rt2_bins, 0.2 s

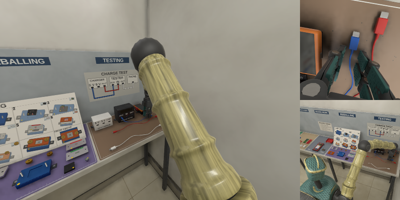R 819 -500 22, 6 8 -100, -99 11 -5, 29. Base. Camera 126 -54 474, 77 -53 -36, -57 -82 0

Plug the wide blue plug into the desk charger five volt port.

0 127 119 125 118 135 127 190 128 128 128
